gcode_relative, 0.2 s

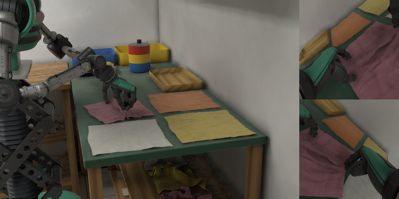R 412 -201 49, 0 10 -100, 98 19 2, 0, tips 15 39 124, 24 51 126, 6 51 125, -10 40 66, -22 39 59. L 399 -9 15, 1 -10 -100, -100 4 -1, 58, tips 15 -10 124, 24 -83 125, 7 -83 125, -10 -40 66, -21 -39 59. Base. Camera 227 -1599 533, 19 93 -31, 98 -21 -4

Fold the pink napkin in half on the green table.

T1 M100 (thumb) -0.3 3.0 0.2
T2 G91 G1 X-0.8 Y0.8 Z9.8 A0.0 B0.0 C0.0 S57.1
T2 M100 (middle) -1.2 0.5 0.8
